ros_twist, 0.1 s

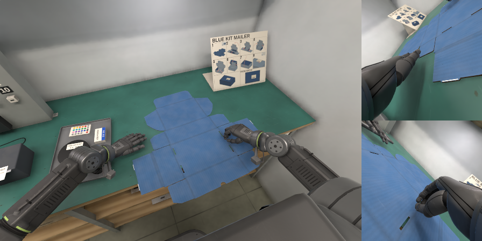R 409 -338 833, 34 17 -92, 86 33 38, 1, tips 13 34 103, 17 47 104, 4 48 104, -10 49 102, -23 50 92. L 496 50 793, 9 -18 -98, -55 81 -21, 25, tips 47 -87 62, 22 -120 81, 3 -128 86, -15 -122 82, -33 -104 71. Base. Head -20 50. Camera 124 -27 1400, 60 -22 -77, -34 -94 0

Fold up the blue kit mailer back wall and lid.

right_twist: {linear: {x: -0.158, y: 0.166, z: -0.016}, angular: {x: -0.01, y: 0.15, z: 0.43}}
right_gripper: {position: 0.004}
right_thumb: {thumb_x: -0.007, thumb_y: -0.082, thumb_z: 0.029}
right_index: {index_x: 0.000, index_y: 0.048, index_z: 0.015}
right_middle: {middle_x: 0.000, middle_y: 0.014, middle_z: 0.015}
right_ring: {ring_x: 0.000, ring_y: 0.032, ring_z: 0.000}
right_little: {little_x: 0.000, little_y: 0.021, little_z: 0.000}
left_twist: {linear: {x: 0.117, y: -0.018, z: -0.039}, angular: {x: -0.27, y: -0.26, z: -0.24}}
left_gripper: {position: 0.024}
left_thumb: {thumb_x: 0.000, thumb_y: 0.000, thumb_z: 0.000}
left_index: {index_x: 0.000, index_y: 0.000, index_z: 0.000}
left_middle: {middle_x: 0.000, middle_y: 0.000, middle_z: 0.000}
left_ring: {ring_x: 0.000, ring_y: 0.000, ring_z: 0.000}
left_little: {little_x: 0.000, little_y: 0.000, little_z: 0.000}
cmd_vel: {linear: {x: 0.000, y: 0.000}, angular: {z: 0.00}}
head: {pan: 0.00, tilt: 0.00}
